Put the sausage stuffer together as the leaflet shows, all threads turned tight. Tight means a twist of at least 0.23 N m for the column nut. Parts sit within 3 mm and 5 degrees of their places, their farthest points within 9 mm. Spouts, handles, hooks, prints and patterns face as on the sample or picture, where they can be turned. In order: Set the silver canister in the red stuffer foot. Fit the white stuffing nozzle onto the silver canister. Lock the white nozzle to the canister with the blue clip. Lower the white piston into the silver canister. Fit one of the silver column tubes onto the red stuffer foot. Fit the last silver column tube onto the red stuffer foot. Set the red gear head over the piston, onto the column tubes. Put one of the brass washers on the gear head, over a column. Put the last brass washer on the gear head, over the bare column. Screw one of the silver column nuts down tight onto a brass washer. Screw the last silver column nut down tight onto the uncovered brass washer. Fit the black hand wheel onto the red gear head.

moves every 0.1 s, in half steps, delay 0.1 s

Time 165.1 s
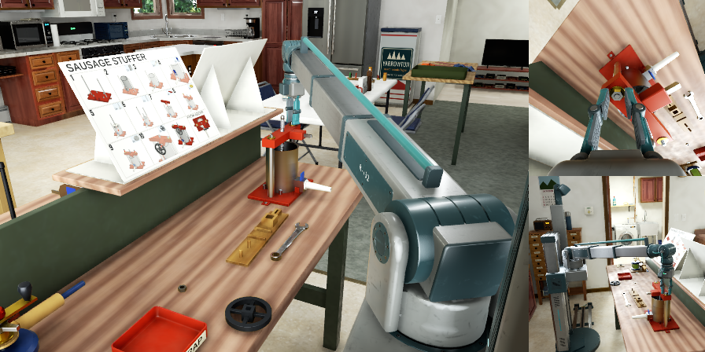C522 R523594617501600502554501416025e527541591

hold
R500500500500478500500
R500500500500494500483
hold
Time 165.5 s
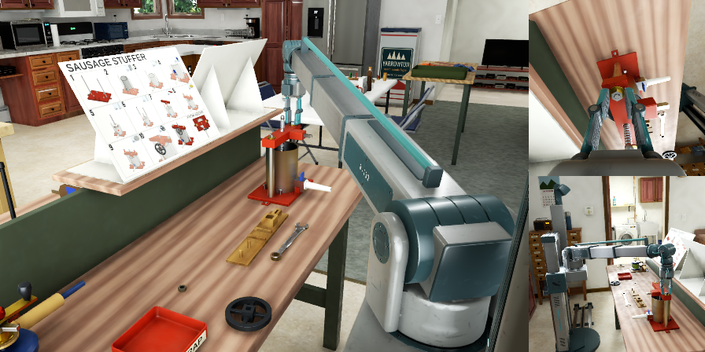C522 R523594617500600501579501439025e527541591

hold
hold
hold
hold
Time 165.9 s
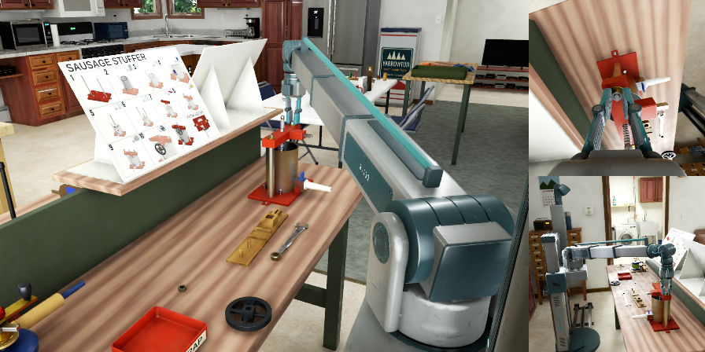C522 R523594617500600501579501439016e527541591

R500500500500508500500
R500500500500544500500
R500500500501588502500
R500500500501622502500
